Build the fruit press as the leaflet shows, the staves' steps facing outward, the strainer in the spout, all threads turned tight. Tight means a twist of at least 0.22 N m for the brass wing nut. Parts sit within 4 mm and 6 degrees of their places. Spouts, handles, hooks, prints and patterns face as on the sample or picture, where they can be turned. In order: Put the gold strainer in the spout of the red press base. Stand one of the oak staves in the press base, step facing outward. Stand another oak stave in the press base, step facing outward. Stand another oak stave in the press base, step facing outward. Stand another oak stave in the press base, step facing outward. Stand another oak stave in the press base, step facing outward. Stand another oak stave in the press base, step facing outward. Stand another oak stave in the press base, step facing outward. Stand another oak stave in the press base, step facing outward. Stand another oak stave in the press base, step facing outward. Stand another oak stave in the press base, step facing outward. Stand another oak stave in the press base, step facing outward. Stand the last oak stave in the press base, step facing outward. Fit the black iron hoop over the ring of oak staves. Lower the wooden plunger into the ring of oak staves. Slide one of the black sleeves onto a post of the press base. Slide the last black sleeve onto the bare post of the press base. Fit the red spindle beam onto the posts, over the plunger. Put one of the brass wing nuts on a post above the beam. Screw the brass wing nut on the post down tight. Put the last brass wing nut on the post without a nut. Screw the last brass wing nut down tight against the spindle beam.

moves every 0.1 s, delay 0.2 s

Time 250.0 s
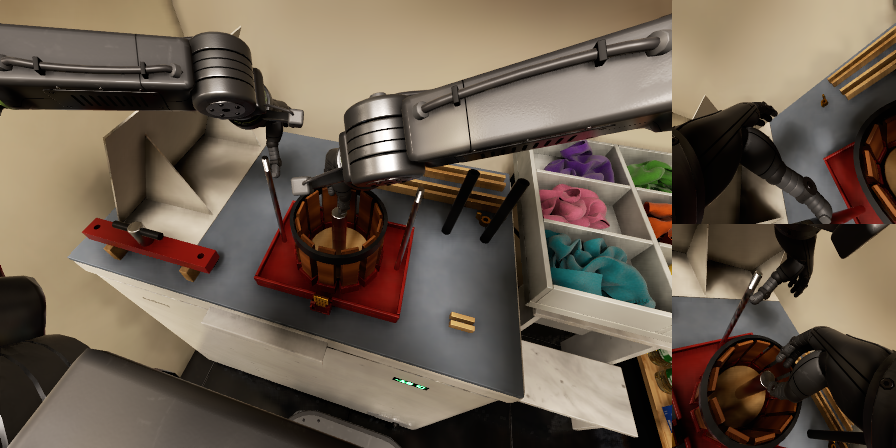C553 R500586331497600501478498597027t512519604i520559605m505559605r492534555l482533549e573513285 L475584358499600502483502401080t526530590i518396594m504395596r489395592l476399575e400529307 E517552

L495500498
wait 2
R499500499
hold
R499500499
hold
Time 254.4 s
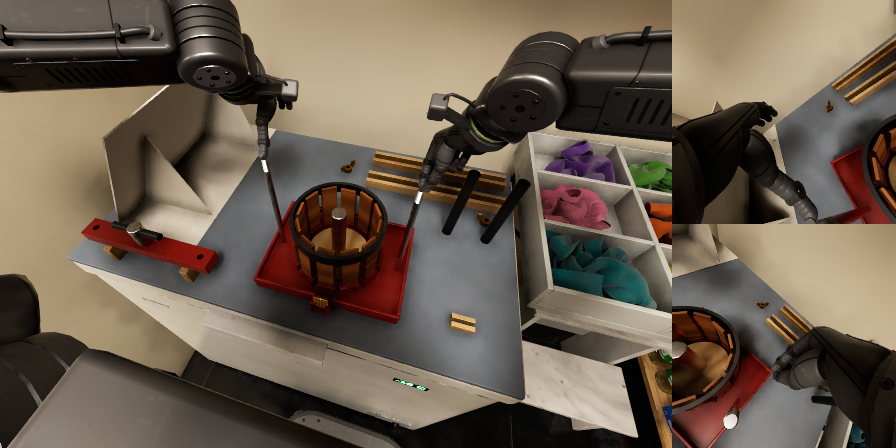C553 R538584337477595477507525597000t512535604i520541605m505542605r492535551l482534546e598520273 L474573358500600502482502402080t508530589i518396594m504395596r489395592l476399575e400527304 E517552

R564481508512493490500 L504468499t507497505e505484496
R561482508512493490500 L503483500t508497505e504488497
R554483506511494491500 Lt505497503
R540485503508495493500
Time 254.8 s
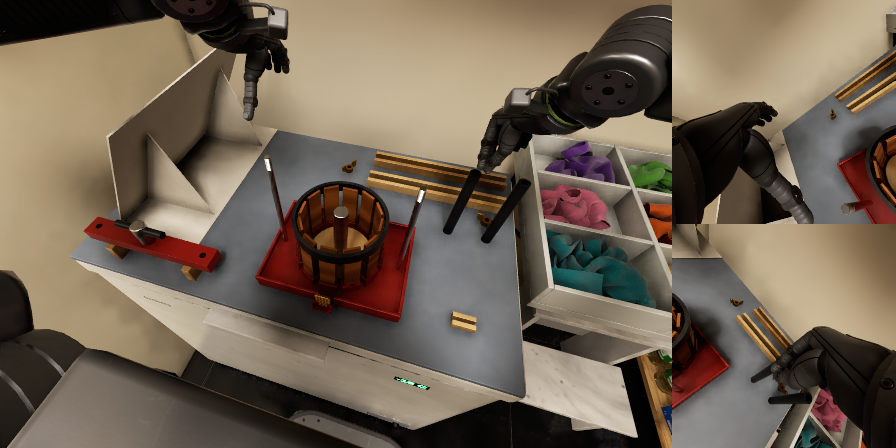C553 R560576341491599490500510599000t512535604i520541605m505542605r492535551l482534546e608520263 L475558358500600502480502402080t509528592i518396594m504395596r489395592l476399575e400521303 E517552

R527489501506497495500
R514494500
R506498500
hold
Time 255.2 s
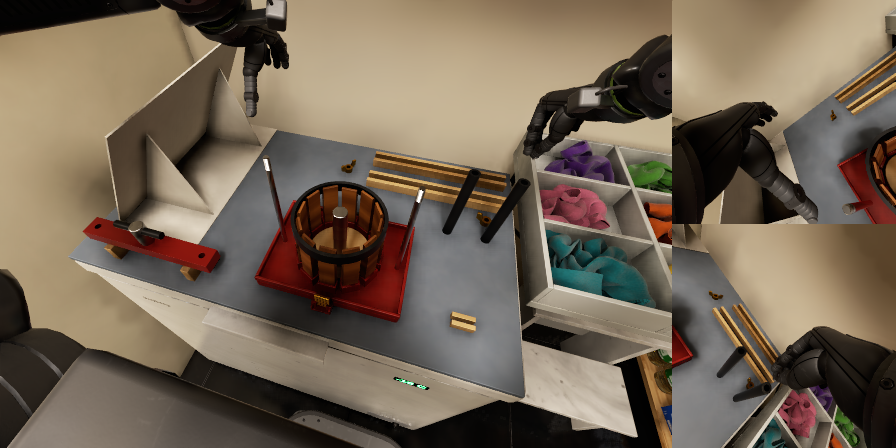C553 R575572343499600500495500600000t512535604i520541605m505542605r492535551l482534546e614521255 L475557358500600502479502402080t513526594i518396594m504395596r489395592l476399575e401519302 E517552

hold
hold
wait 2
R501499499
R502499498 L501499498
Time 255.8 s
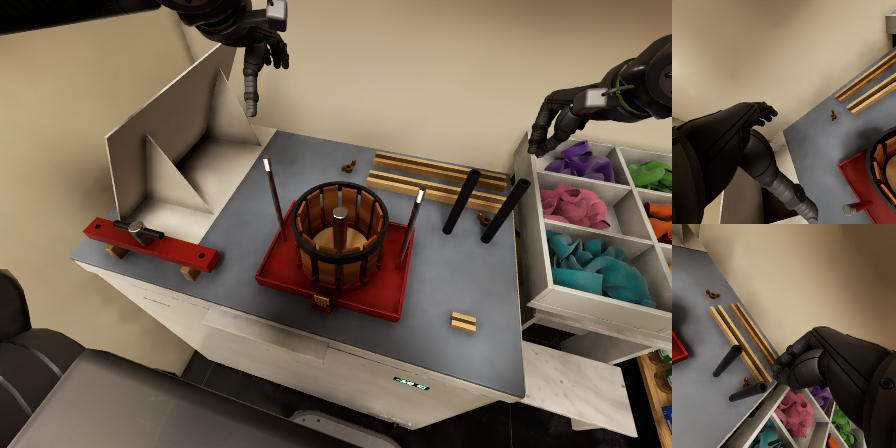C553 R575572343500600500495500600000t512535604i520541605m505542605r492535551l482534546e615522254 L475557358500600502479502402080t513526594i518396594m504395596r489395592l476399575e401519302 E517552

R502499498
hold
hold
hold
B499502503
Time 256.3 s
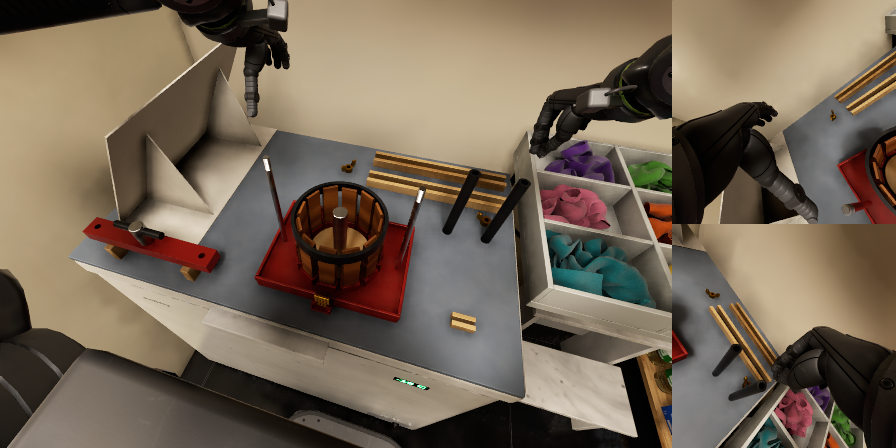C553 R576572343500600500495500600000t512535604i520541605m505542605r492535551l482534546e615522254 L475557357500600502480502402080t513526594i518396594m504395596r489395592l476399575e401519302 E517552

B497508516
B494517534
B492524547
B491526551
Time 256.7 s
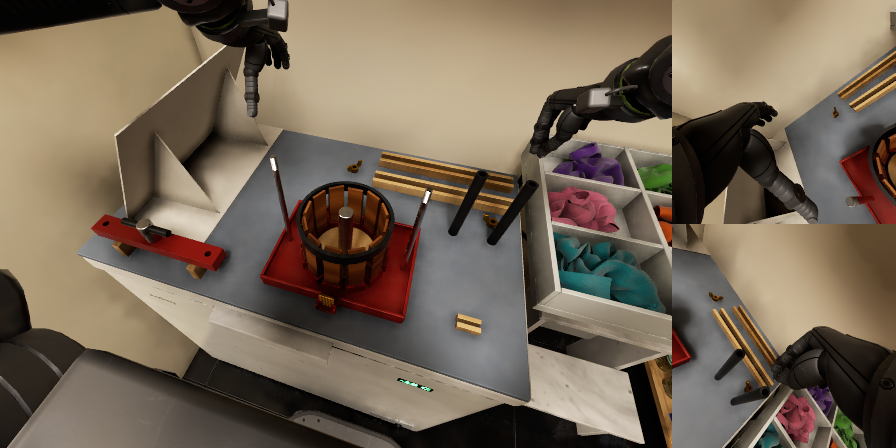C553 R576572343499600500495500600000t512535604i520541605m505542605r492535551l482534546e615522252 L475557357499600502480502402080t513526594i518396594m504395596r489395592l476399575e401519303 E517552

B492523545
B495515529
hold
hold
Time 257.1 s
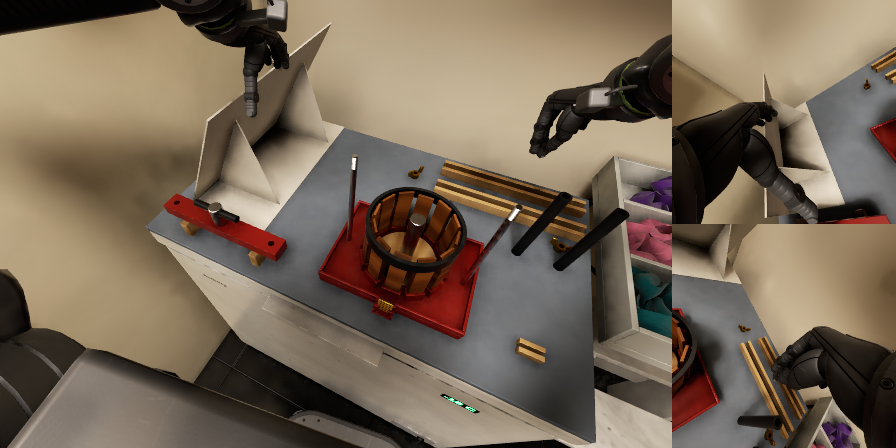C553 R576571343500600500495500600000t512535604i520541605m505542605r492535551l482534546e619522252 L476557357501600502479502402080t513526594i518396594m504395596r489395592l476399575e405519303 E517552

hold
L499500500
hold
hold
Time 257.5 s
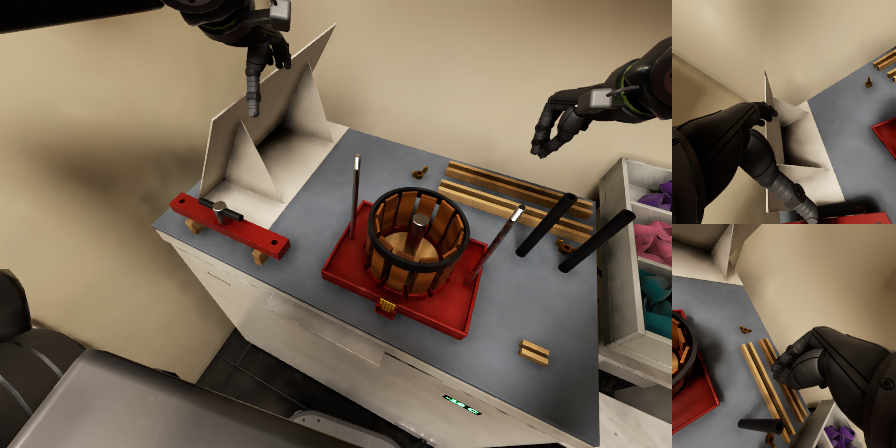C553 R576572343499600500495500600000t512535604i520541605m505542605r492535551l482534546e614522254 L475557358499600502479502402080t513526594i518396594m504395596r489395592l476399575e400519302 E517552

hold
hold
hold
hold
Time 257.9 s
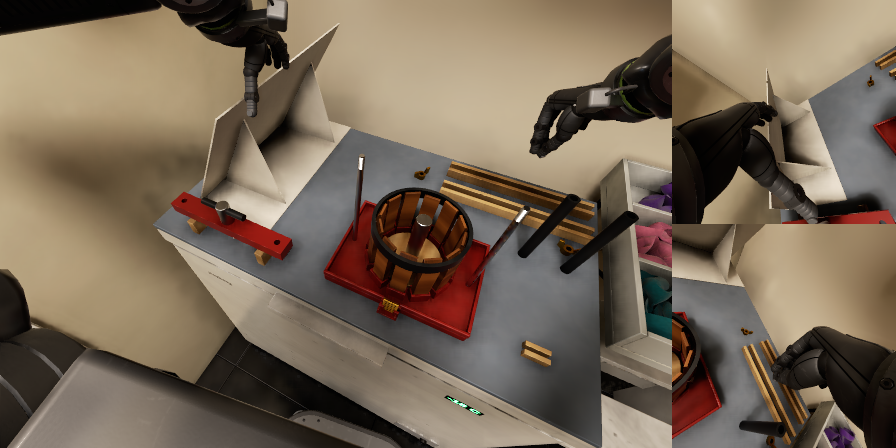C553 R576571343500600500495500600000t512535604i520541605m505542605r492535551l482534546e616522254 L475557358500600502479502402080t513526594i518396594m504395596r489395592l476399575e401519302 E517552

hold
hold
R504501497500498500500t501503499i500499500m500499500
R511504494500496500500t500495500i501507501m500507501r500500502l500500501
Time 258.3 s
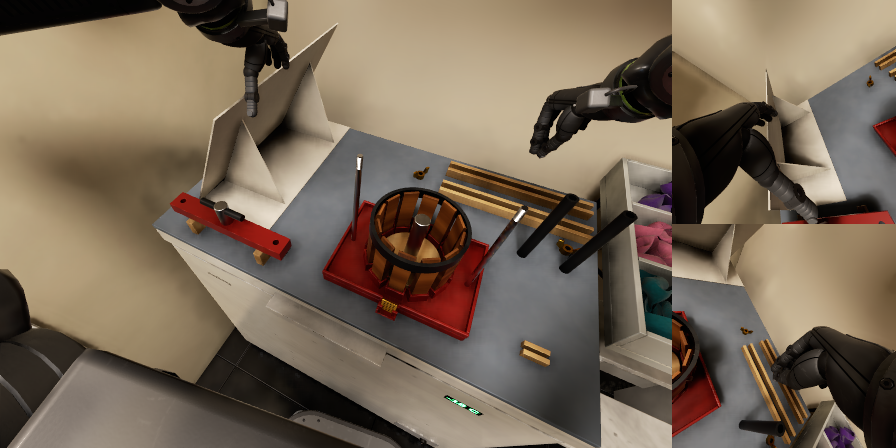C553 R576572343500600500495500600000t512535604i520541605m505542605r492535551l482534546e615522254 L475557358500600502480502402080t513526594i518396594m504395596r489395592l476399575e401519302 E517552

R521508490500492500500t500485500i501516501m500513500r500498503l500499502
R529512487500489500500t500481500i501519499m500516499l500499503
R535516484500487500500t500485500i500516499m500516500r500499503
R537520483500486500500i499509499m500510500
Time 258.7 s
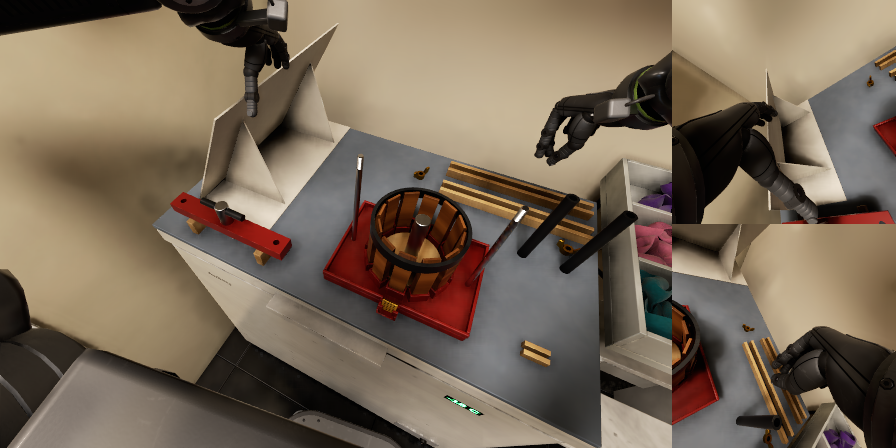C553 R581573341500600500488500599012t513526605i521551607m505551605r492534553l482533547e617524251 L475557358500600502479502402080t513526594i518396594m504395596r489395592l476399575e401519302 E517552

R532521485500487499500l500500501
R524520488500490499500
R514516493500494499500
R506511496e501503498
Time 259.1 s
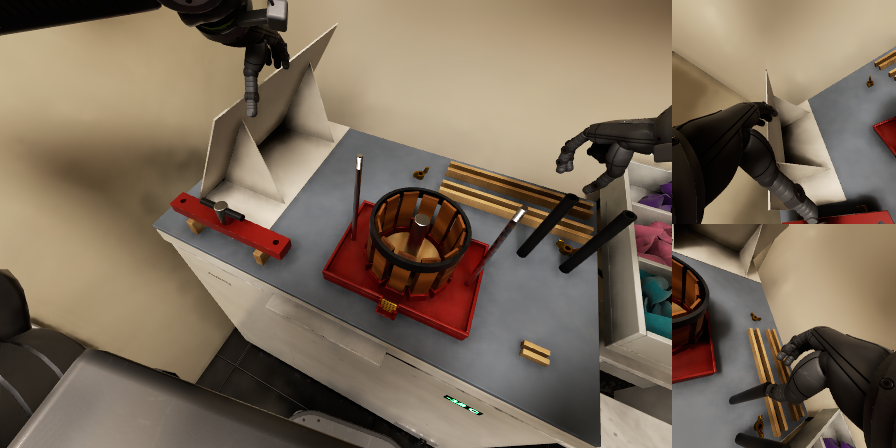C553 R593581336500600500472500596035t513515604i520563606m505563605r492533555l482533549e623532243 L475557358500600502479502402080t513526594i518396594m504395596r489395592l476399575e401519302 E517552

R501506498500499500500
hold
hold
hold
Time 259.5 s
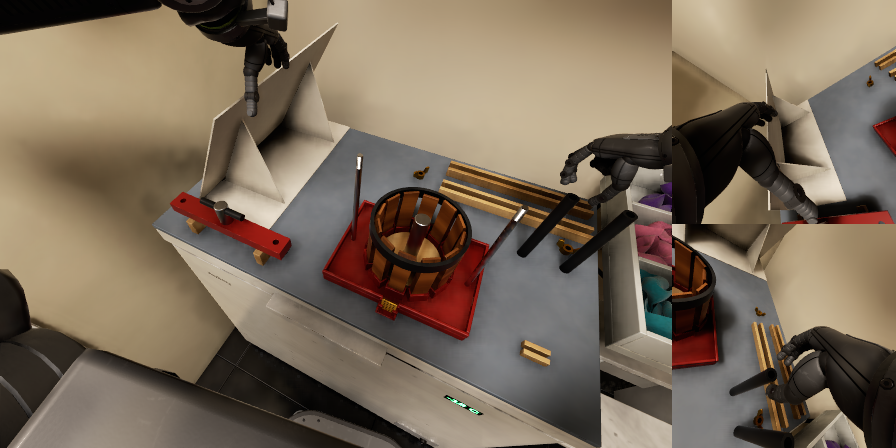C553 R595584335500600500469500595036t513515604i520563606m505564605r492533555l482533550e624534241 L475557358500600502480502402080t513526594i518396594m504395596r489395592l476399575e401519302 E517552

R499503499
R499508499
R499513499
R499515499
R499513499
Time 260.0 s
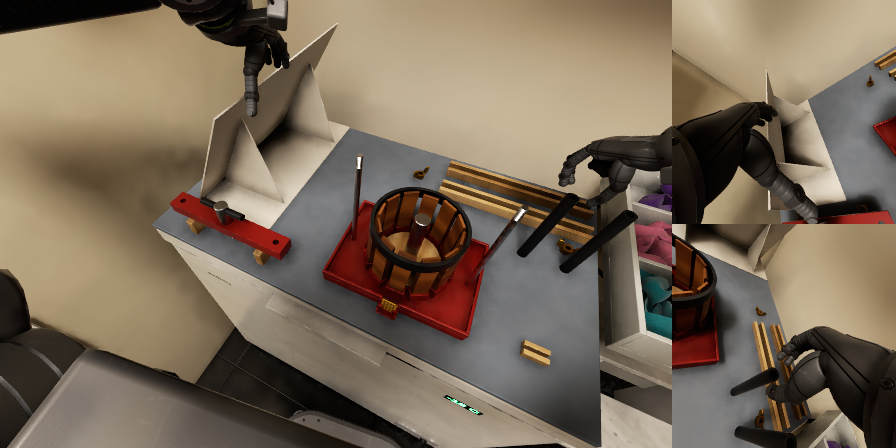C553 R595586335500600500469500595036t513515604i520563606m505564605r492533555l482533550e624535241 L475557358500600502480502402080t513526594i518396594m504395596r489395592l476399575e401519302 E517552

R499509499
R499504499
hold
hold
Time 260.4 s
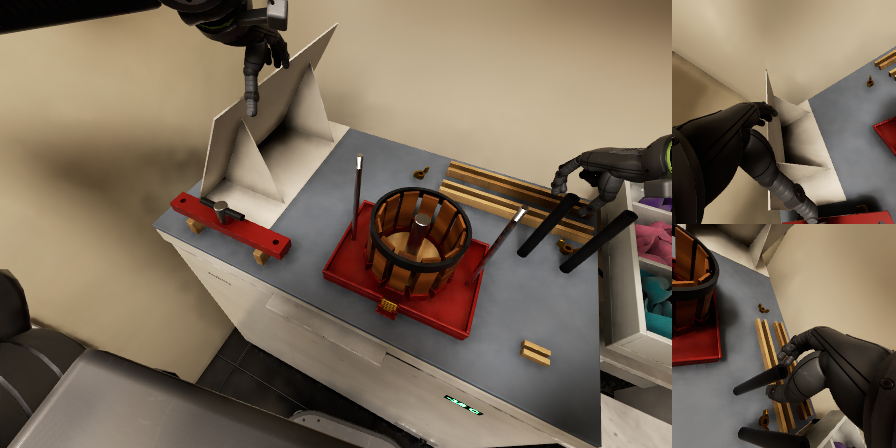C553 R595590335500600500469500595036t513515604i520563606m505564605r492533555l482533550e624536242 L475557358500600502479502402080t513526594i518396594m504395596r489395592l476399575e401519302 E517552

hold
Rt500506500i500494500m500495500
hold
Rt500506500i500494500m500495500
Rt500504500i500494500m500495500
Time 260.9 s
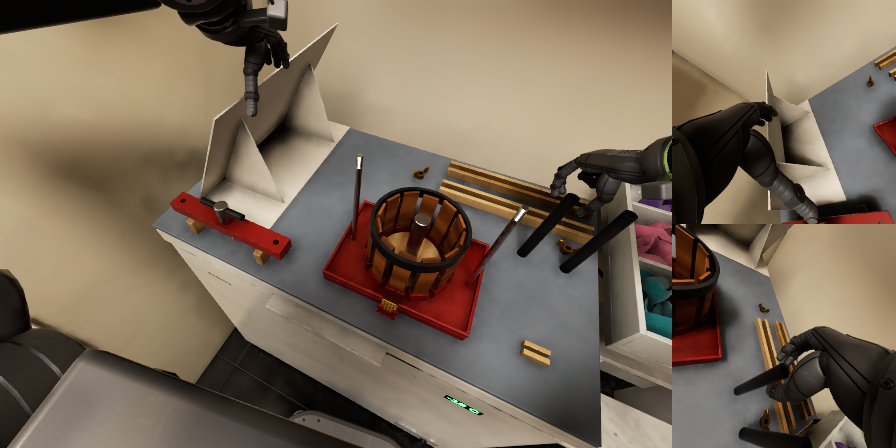C553 R595591335500600500469500595030t513518604i520560606m505561605r492533555l482533550e624536242 L475557358500600502480502402080t513526594i518396594m504395596r489395592l476399575e401519302 E517552

Rt500504500i500494500m500495500
Rt500504500i500494500m500495500
Rt500504500i500494500m500495500
Rt500502500i500497500m500495500
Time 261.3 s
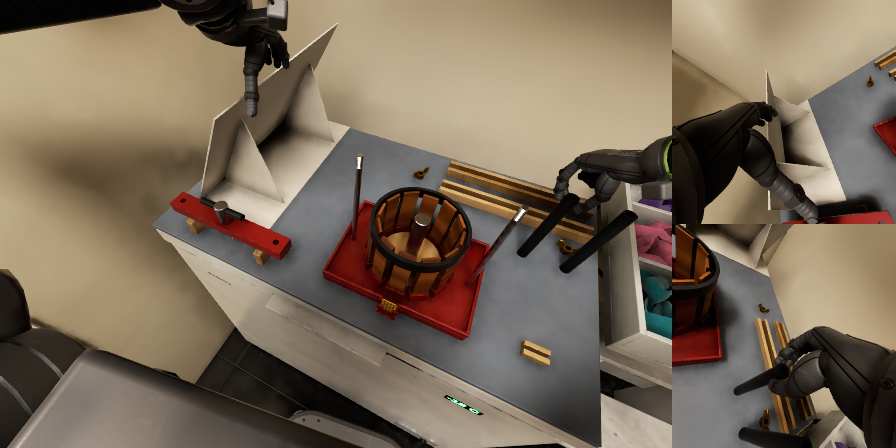C553 R595591335500600500469500595018t513523605i520553606m505555605r492533555l482533550e624536242 L475557358500600502480502402080t513526594i518396594m504395596r489395592l476399575e401519302 E517552

Rt500499500i500499499m500495500
Rt500506498i499496498m500499499
Rt501511497i499494498m500498498r500501498l501500498
Rt501510498i499496499m500500499r500500497
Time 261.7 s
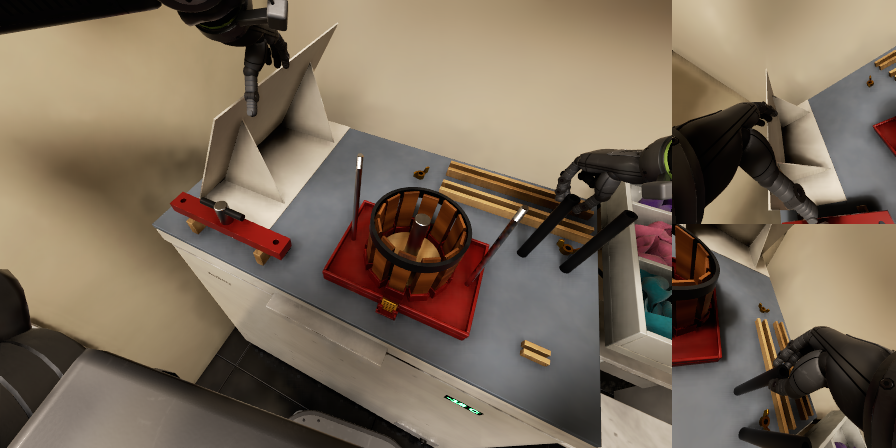C553 R595591335500600500469500595015t512523605i520550606m506550606r492533555l482533550e624536242 L475557358500600502480502402080t513526594i518396594m504395596r489395592l476399575e401519302 E517552

Rt501508498m500498499
Rr500500498l500500498
Rm499497499r500500498
hold
Rr500501498l500501498
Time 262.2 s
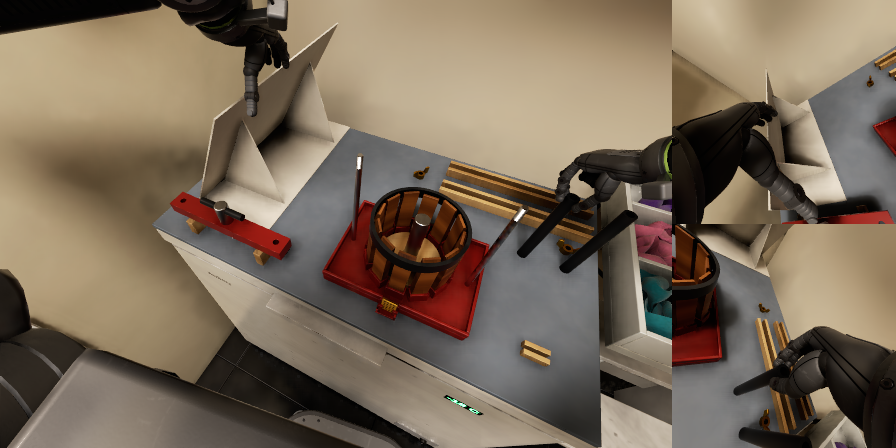C553 R595591335500600500469500595013t512525604i520550605m506552605r492533552l482533547e624536242 L475557358500600502480502402080t513526594i518396594m504395596r489395592l476399575e401519302 E517552

hold
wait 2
R500497499r499501499
R500493499
R499485499
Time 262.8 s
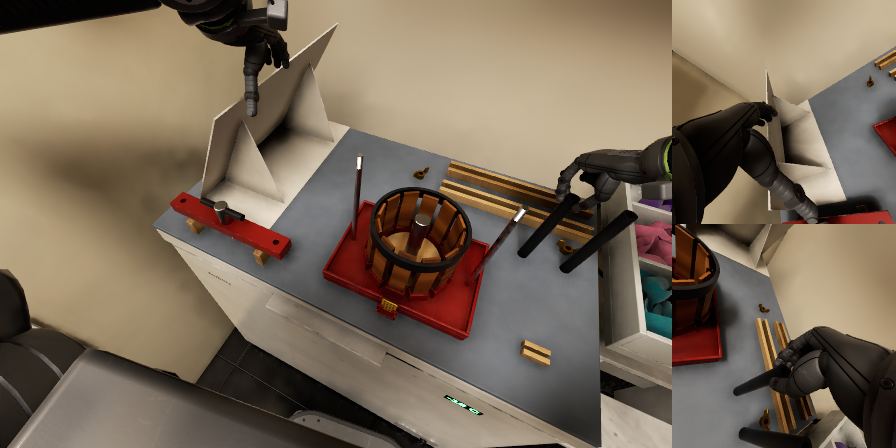C553 R595591335500600500469500595013t512525604i520550605m505552605r492534550l482534545e624536242 L475557358500600502480502402080t513526594i518396594m504395596r489395592l476399575e401519302 E517552

R498475499m500496498
R494465497501500501500t500507498m500495498e498487498
R490457495t500505499i500497499m500497499l500501499
R482452494501500502500t500503499r500501499
